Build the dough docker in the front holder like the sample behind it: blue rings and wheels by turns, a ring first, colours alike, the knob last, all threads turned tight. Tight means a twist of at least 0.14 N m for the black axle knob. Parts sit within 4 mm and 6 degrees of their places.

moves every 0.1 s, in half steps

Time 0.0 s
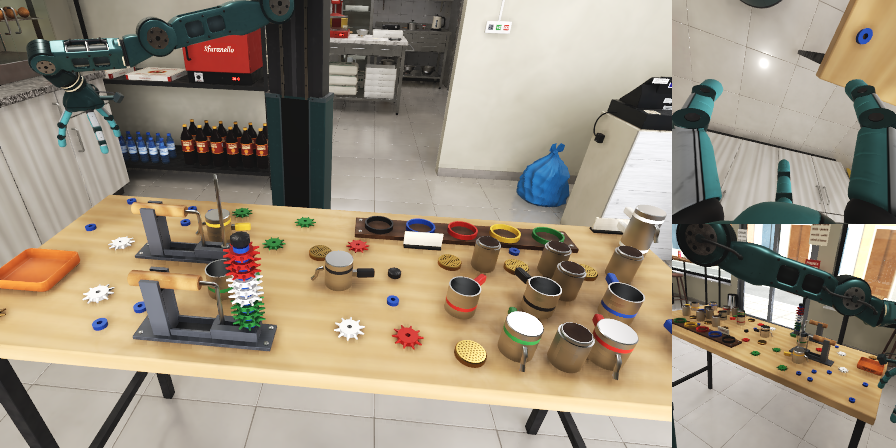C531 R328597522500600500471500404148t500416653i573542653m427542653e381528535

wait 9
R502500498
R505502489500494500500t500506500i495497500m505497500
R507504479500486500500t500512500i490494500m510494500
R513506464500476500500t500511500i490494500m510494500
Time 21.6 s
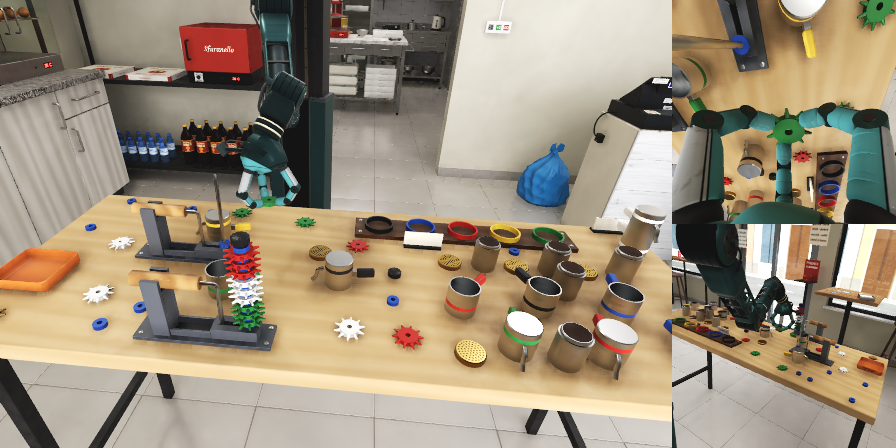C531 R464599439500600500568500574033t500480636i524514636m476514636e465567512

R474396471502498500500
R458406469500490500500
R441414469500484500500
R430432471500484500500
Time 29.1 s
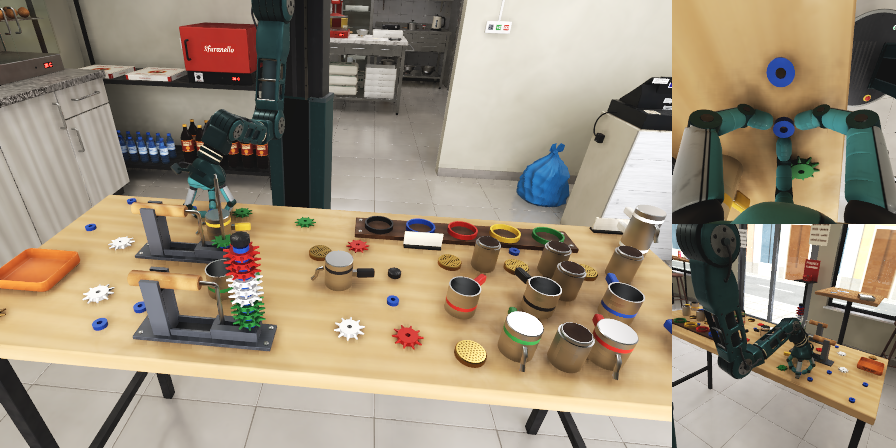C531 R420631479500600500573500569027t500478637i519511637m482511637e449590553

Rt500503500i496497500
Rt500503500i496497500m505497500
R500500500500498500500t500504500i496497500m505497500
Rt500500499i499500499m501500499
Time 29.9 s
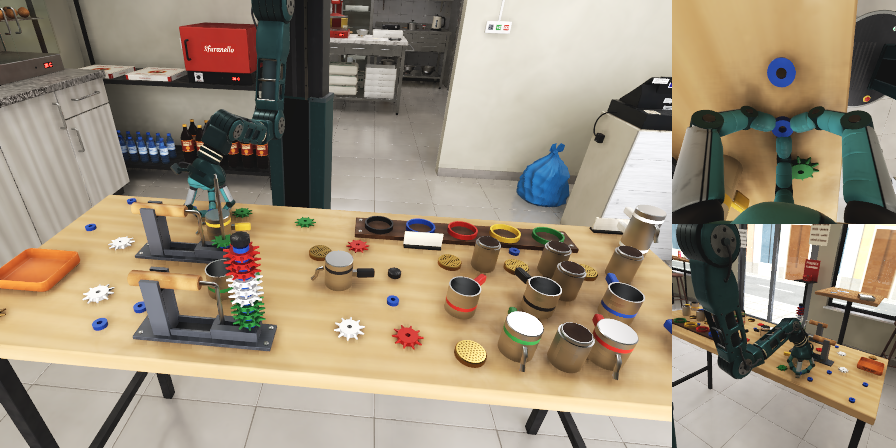C531 R420631479500600500572501569018t500481636i515509636m486508636e449590553

R500498500m506497497
R500486500
R500470498500502498500
R503444492
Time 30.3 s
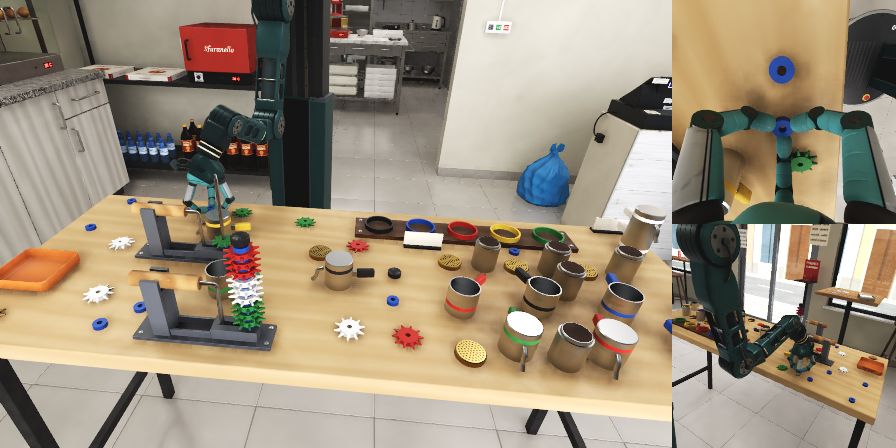C531 R420627479500600499573500569018t500481635i515509636m486508636e449590553

R508424483502502500500
R516410468
R522408455500502500500
R529412442
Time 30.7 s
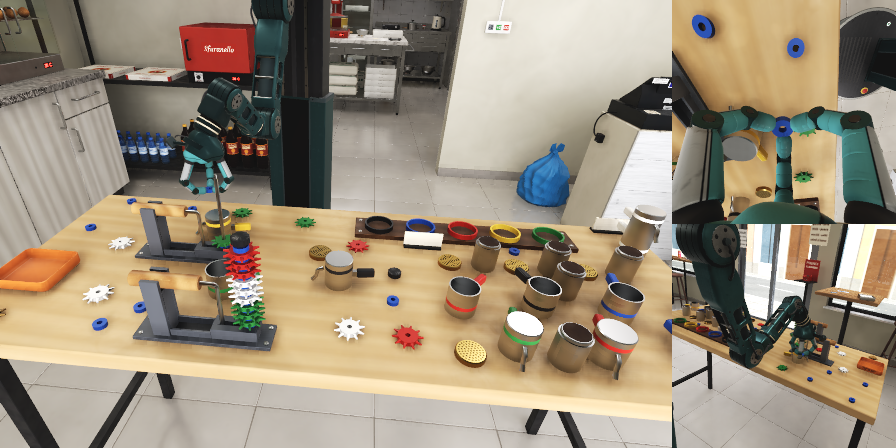C531 R423609472500600499574500568018t500481635i515509636m486508636e448586542

R532418435
R535422429502500500500
R539426428
R541426426
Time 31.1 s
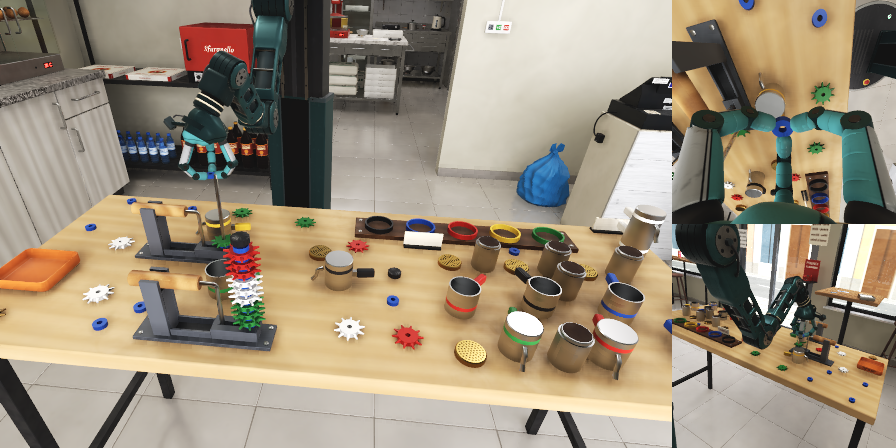C531 R431594457500600500574500568018t500481635i515509636m486508636e449577524

R538428424
R534428423500498500500
R530430423
R526438420
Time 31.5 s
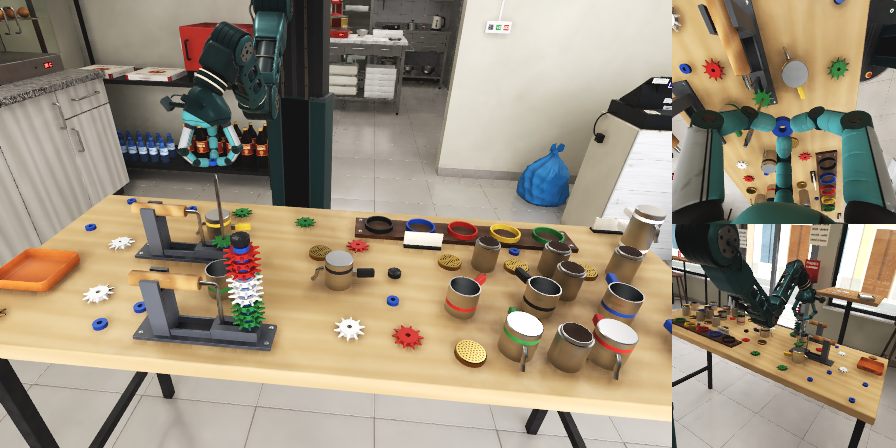C531 R438579442500600501573499568018t500481635i515509636m486508636e452562508

R522448420
R518466435
R512480456
R507492477
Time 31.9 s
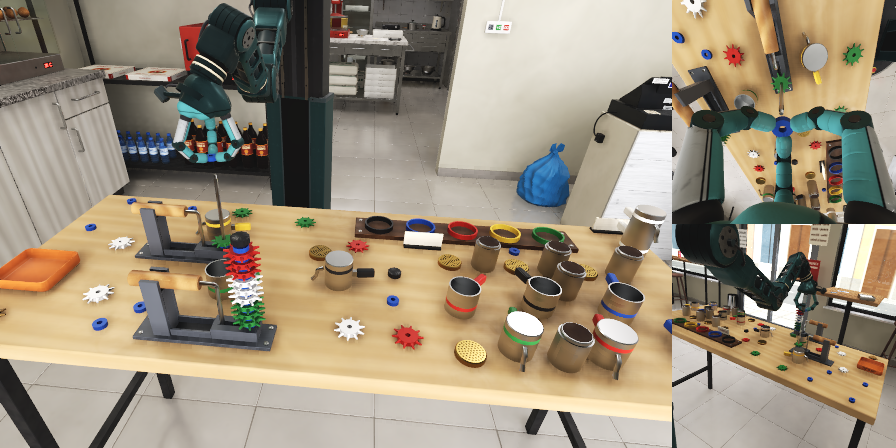C531 R441573430500600501573499568018t500481635i515509636m486508636e454549498

hold
hold
R500500500498500500500
R500504500
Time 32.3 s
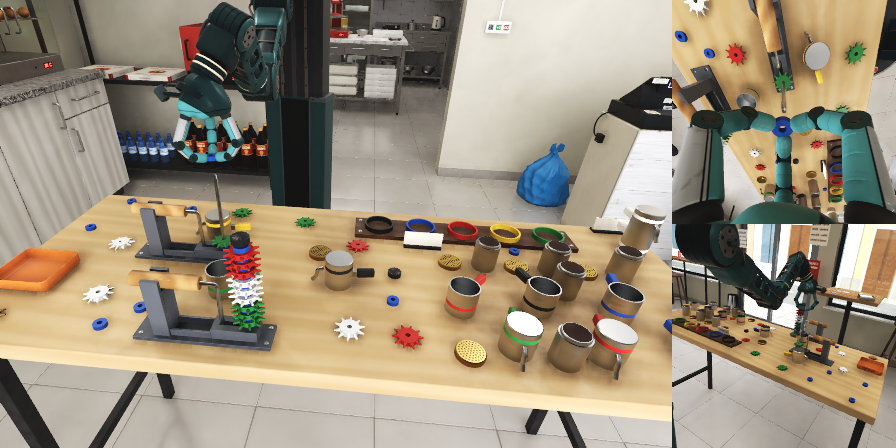C531 R441572429500600500573500568018t500481635i515509636m486508636e454548498

R502520502
R502536502
R500540502
R500536502498500500500
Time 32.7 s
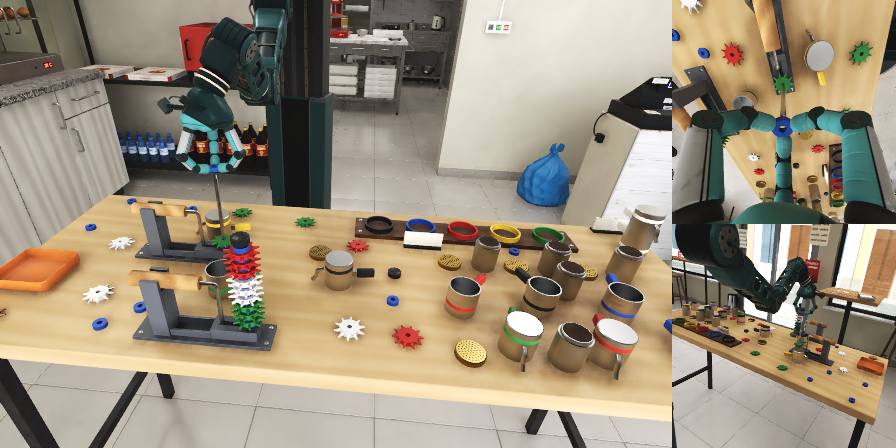C531 R442579429500600500573500568018t500481635i515509636m486508636e455551500

R500534500
R500536500
R500548500
R500562500
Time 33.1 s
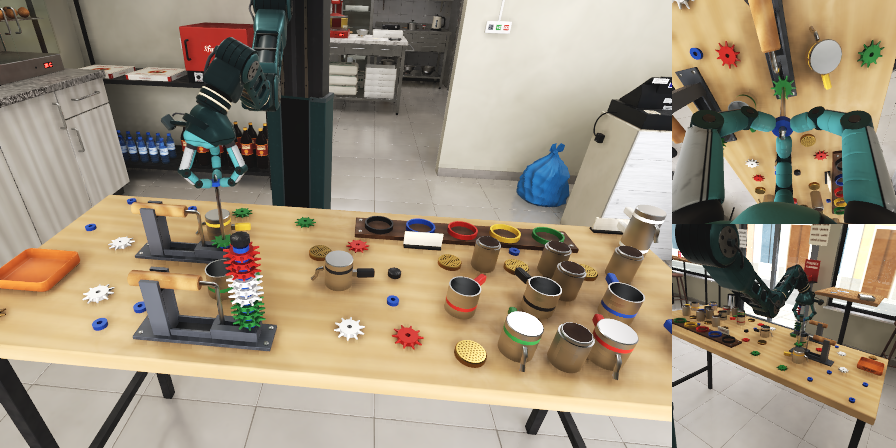C531 R442588429500600499573501568018t500481635i515509636m486508636e455555502

R500572500
R498572500
R498558502
R500538502t500503499i494495497m506496496
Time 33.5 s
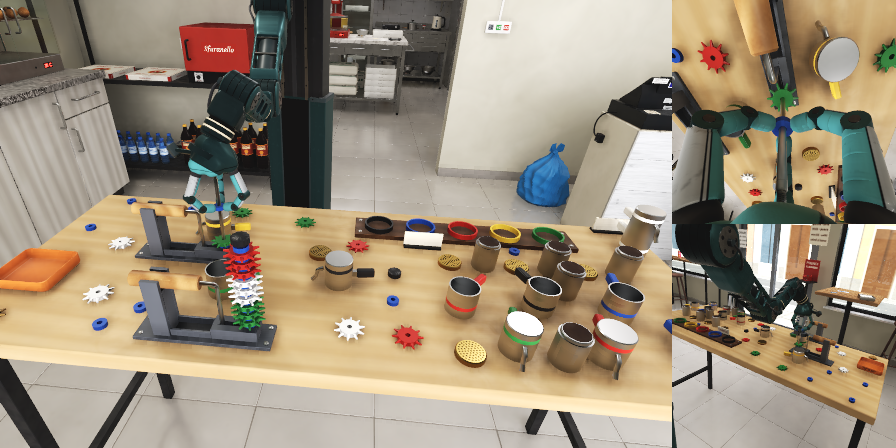C531 R442601429500600499573501568018t500481636i515509636m486508636e455560506

R500518500500500500500i495495497m506496496
Ri495495496
Rt500504498i495495496m506496496
Ri495495496m506496496
Ri495495496m506496496
Ri495495496m506496496
Rt500502499i497498498m503498498
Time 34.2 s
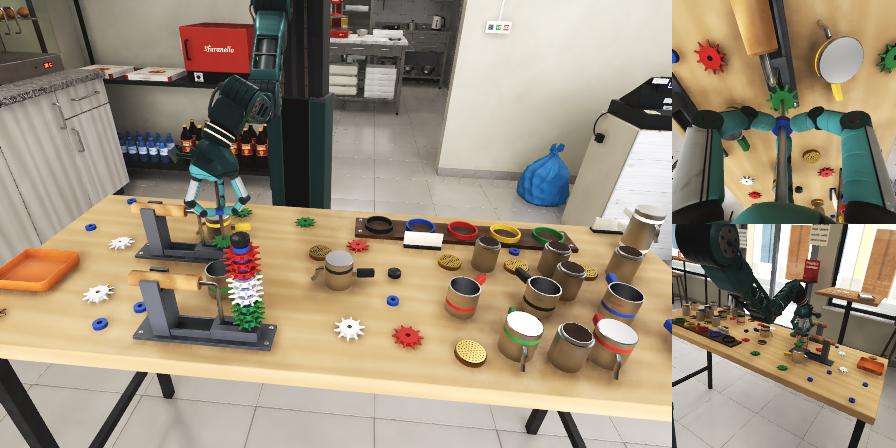C531 R442602429500600499573500568018t500480636i515508636m486508636e455560506

Rt500499500i499500500m501500500
R500498500i501500500m499500500
Rt500498500i502501500m498501500
R500488500t500498500i502501500m498501500
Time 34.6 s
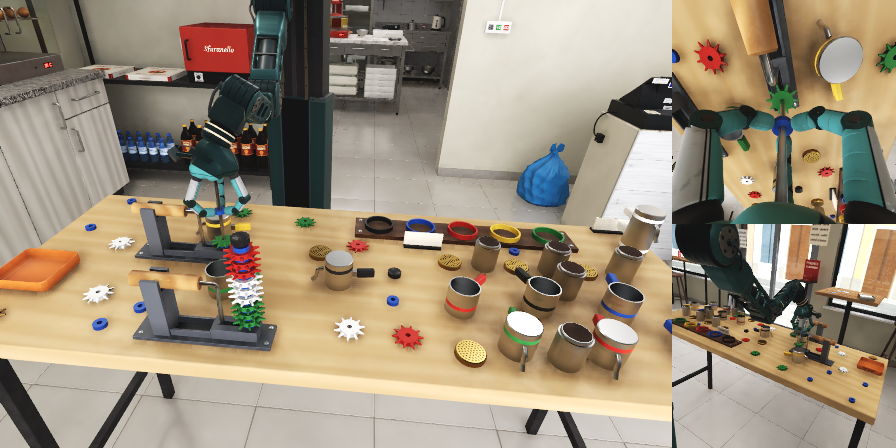C531 R442602429500600499573500568021t500479636i516509637m485509636e455560506

R500472500t500497500i503502500m497501500
R500446500t500492500i508505500m491505500
R500422500t500488503i512507501m487507501
R500408500t500491502
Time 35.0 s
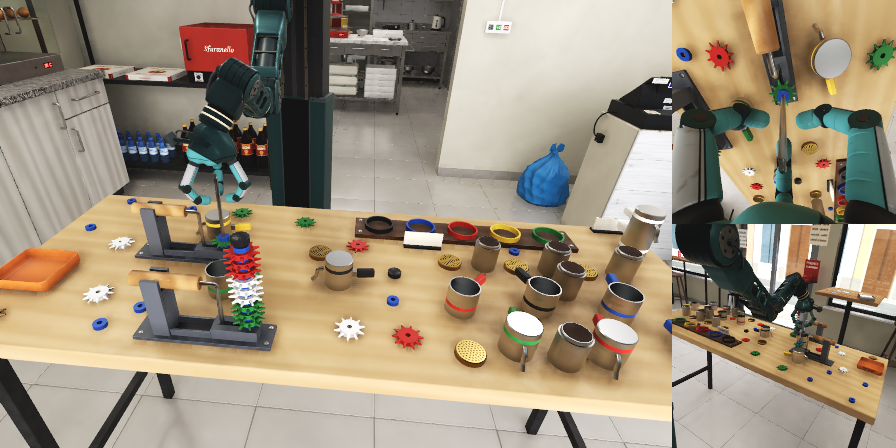C531 R442592429500600499573501568037t500471637i523513637m478513636e455557504

R500406500502500500500m493504501
R499420510
R499438524
R501464550
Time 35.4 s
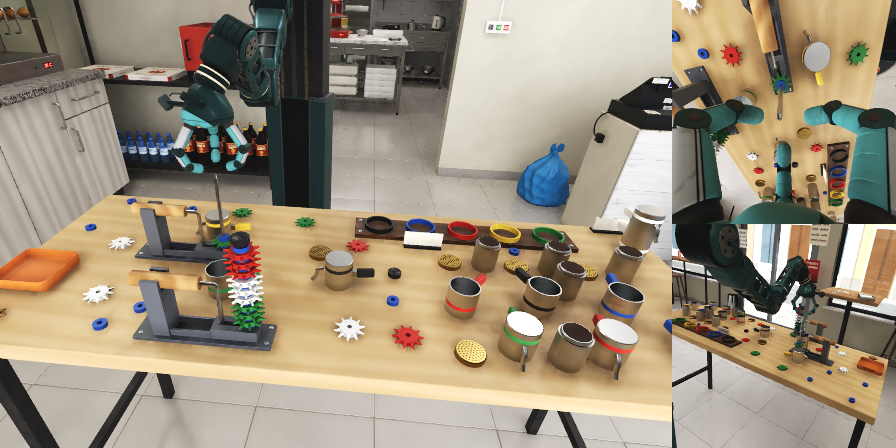C531 R442576431500600500573500568050t500466638i529517637m471517637e455552500

R500488577500498500500
R498520591500496500500
R496550591502496500500
R495572585502496500500
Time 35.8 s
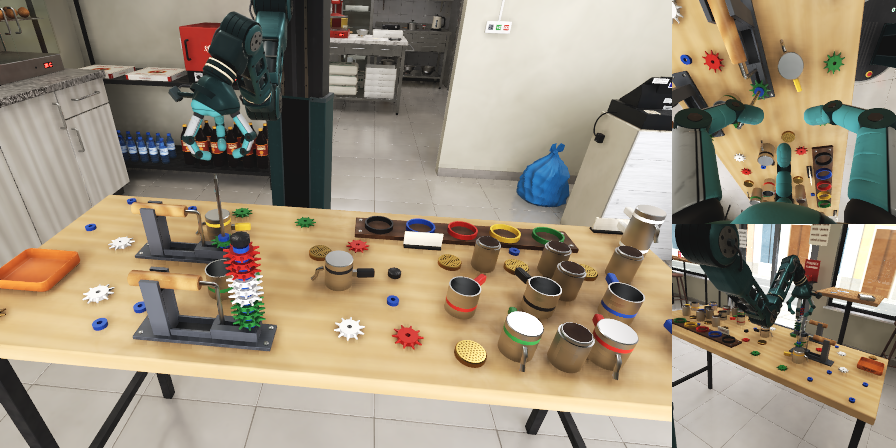C531 R441578448500600499572501570050t500466638i529517637m471517637e454565510

R496584577502494500500
R495588571502494500500
R493588570502494500500
R493588570
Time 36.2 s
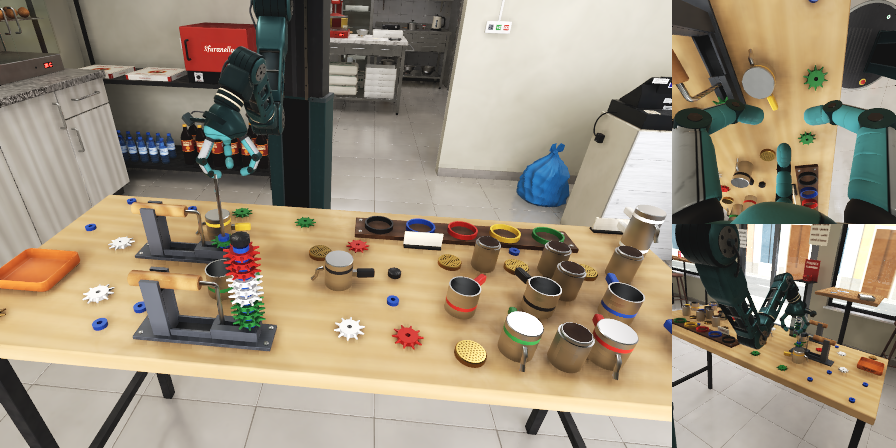C531 R440595463500600500569500573050t500466638i529517637m471517637e454579527

R493588568500496500500
R494590561500496500500
R496590549500496500500
R497582535500496500500
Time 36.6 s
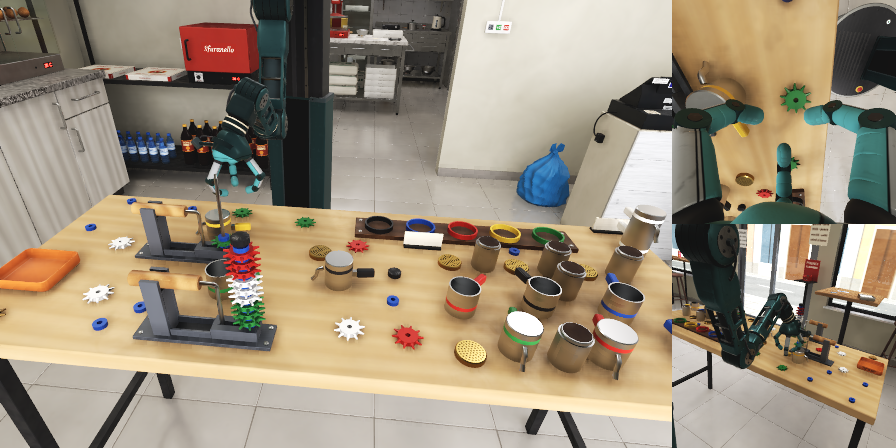C531 R439614476500600500567500574050t500466638i529517637m471517637e453588546

R499564520
R499538508
R500516502
R500504500
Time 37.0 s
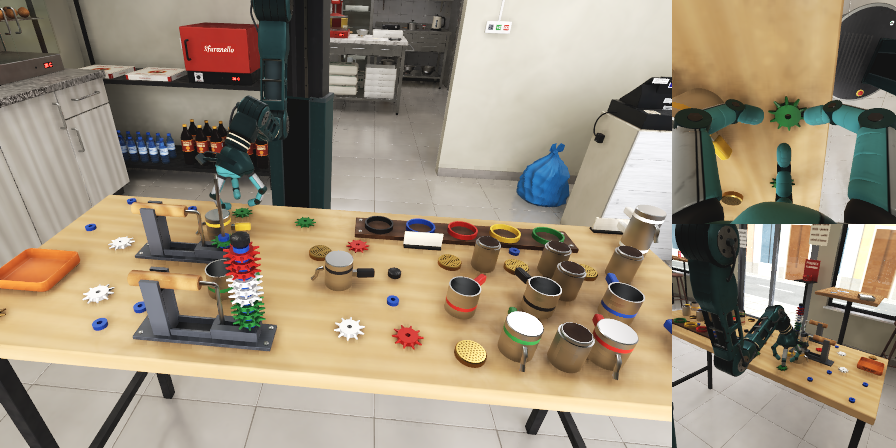C531 R439623478500600500566500575050t500466638i529517637m471517637e454590553

hold
hold
R500512498
R502524498502500500500
R502534500
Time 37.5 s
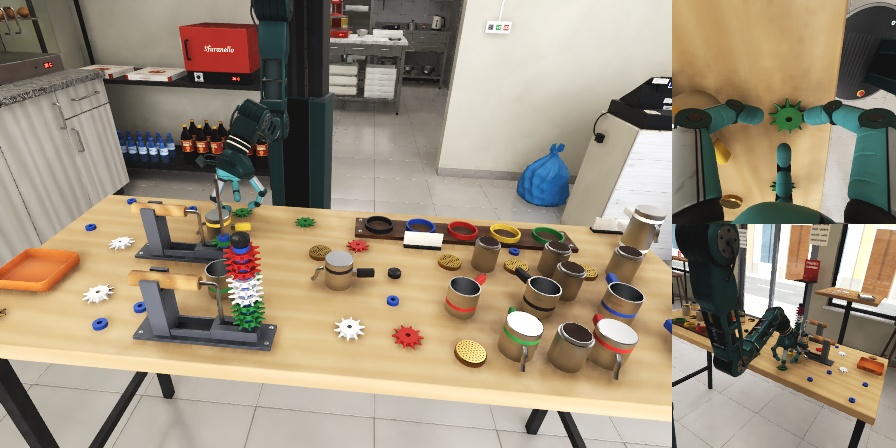C531 R439625478500600500566500575050t500466638i529517637m471517637e454590553

R500534500
R500528500
R500518500
R500510500
